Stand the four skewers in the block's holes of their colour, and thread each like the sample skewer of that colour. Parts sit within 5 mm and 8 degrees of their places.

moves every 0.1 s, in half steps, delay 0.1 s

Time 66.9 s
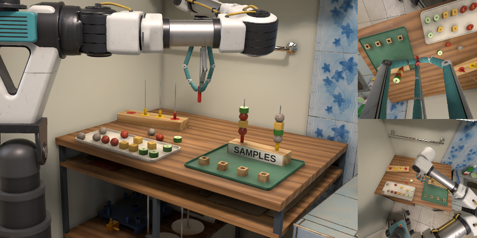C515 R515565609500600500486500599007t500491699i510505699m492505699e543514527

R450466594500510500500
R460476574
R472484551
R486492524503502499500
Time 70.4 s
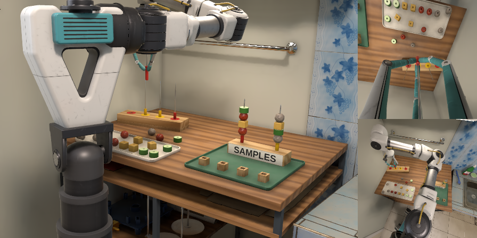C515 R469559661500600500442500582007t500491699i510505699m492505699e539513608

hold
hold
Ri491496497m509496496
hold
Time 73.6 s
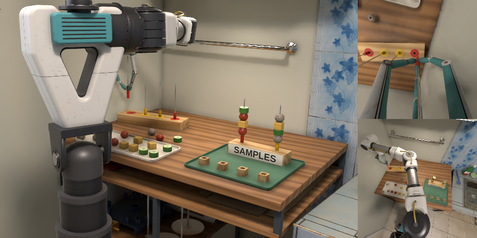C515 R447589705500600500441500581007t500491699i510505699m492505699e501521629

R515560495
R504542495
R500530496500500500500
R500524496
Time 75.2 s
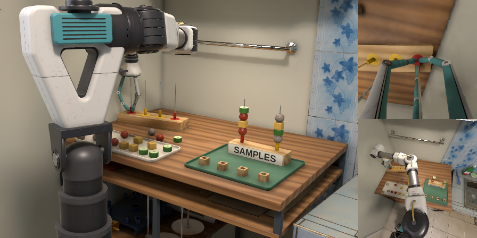C515 R449610705500600500441500581009t500491699i510506699m491506699e502529628

Rt500498500i502501500m499501500
Rt500498500i502501500m498501500
Rt500494500i505503500m495503500
Rt500490500i508505500m492504500
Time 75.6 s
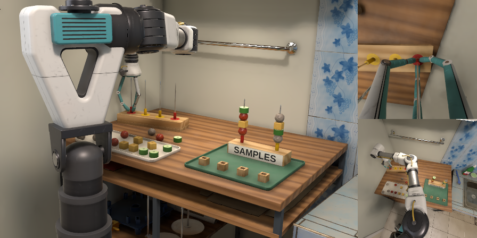C515 R450610705500600500441500581016t500487699i513507699m488507699e502529628

Ri506504500
hold
hold
Ri500500501
Rt500499501
Rm499501500
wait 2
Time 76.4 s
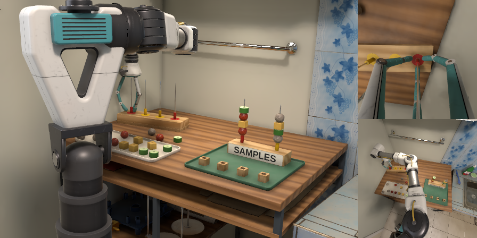C515 R450610705500600500441500581032t500477700i519511700m481511699e502529628

R499476497
R499452497
R499414497
R500388496
R500374496
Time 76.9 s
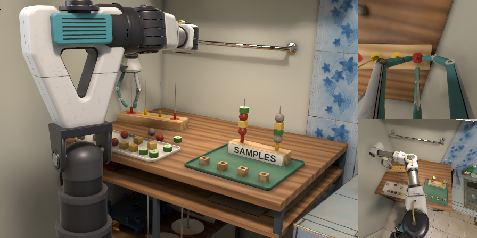C515 R450604705500600500441500581032t500477700i519511700m481511699e503527628

R500378494t500498500i502501500m498501501
R503402488t500495500i504503500m496502501
R505432478m496502500e510476498
R513460447e545484486
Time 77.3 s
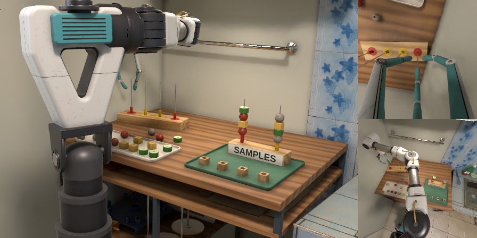C515 R450583704500600500441499581039t500474700i522513700m478513700e504519628

R523480414
R530496387
R534512373
R536526372
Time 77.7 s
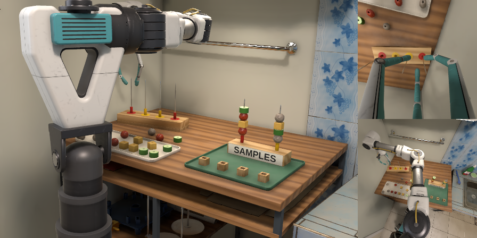C515 R454580690500600501441499581042t500472700i523514700m476514699e519518622

R539536375
R548544381497502501500
R554548386
R563552392
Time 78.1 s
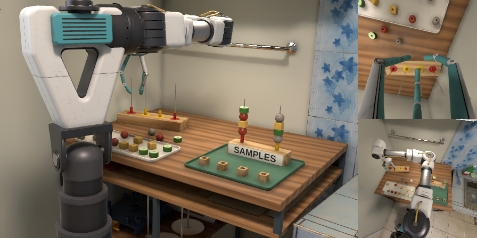C515 R461586670500600501441499581042t500472700i523514700m476514699e536520611

R567556398
R571560402498502499500
R572562406
R570560410
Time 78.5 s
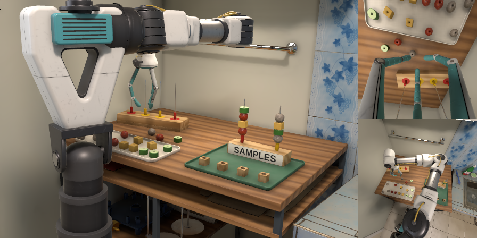C515 R472597652500600501442499581042t500472700i523514700m476514699e549518598

R563558418
R547544435
R530530454
R513514475
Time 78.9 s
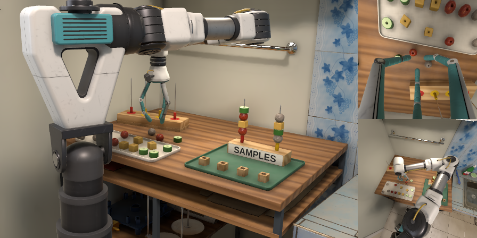C515 R482606640500600500442500582042t500472700i523514700m476514699e556515589

R506508485
hold
hold
hold
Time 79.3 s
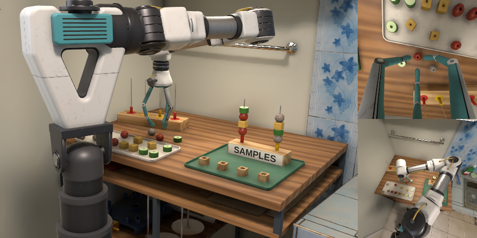C515 R483608637500600500442500582042t500472700i523514700m476514699e558514587

hold
hold
hold
R498496499
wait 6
R499514497
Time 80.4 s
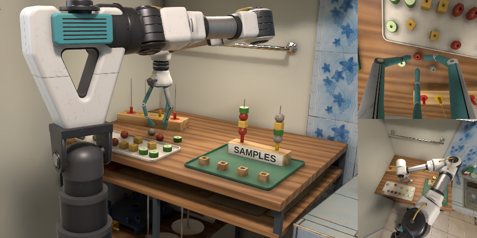C515 R483608637500600500442500582042t500472700i523514700m476514699e557514587

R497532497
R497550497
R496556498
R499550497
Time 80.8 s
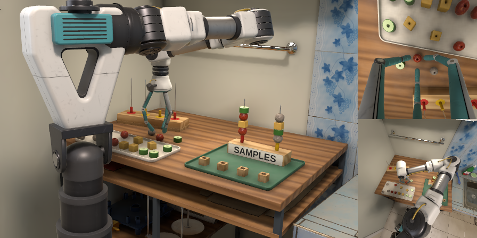C515 R483615637500600500442500582042t500472700i523514700m476514699e556515589

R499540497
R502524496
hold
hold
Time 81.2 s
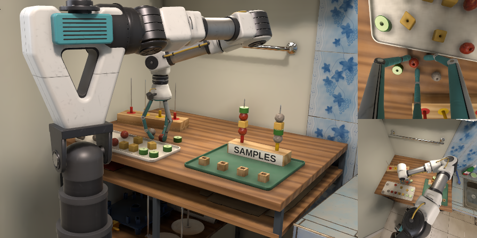C515 R483621637500600500442500582042t500472700i523514700m476514699e555516590

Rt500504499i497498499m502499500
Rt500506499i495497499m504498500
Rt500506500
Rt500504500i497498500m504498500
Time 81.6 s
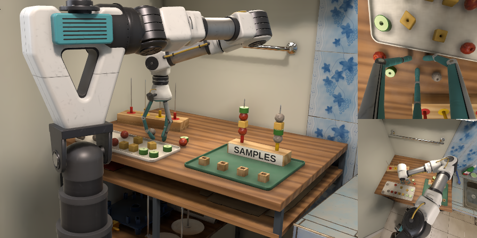C515 R483621637500600500442500582033t500478699i519512699m480512699e555516590

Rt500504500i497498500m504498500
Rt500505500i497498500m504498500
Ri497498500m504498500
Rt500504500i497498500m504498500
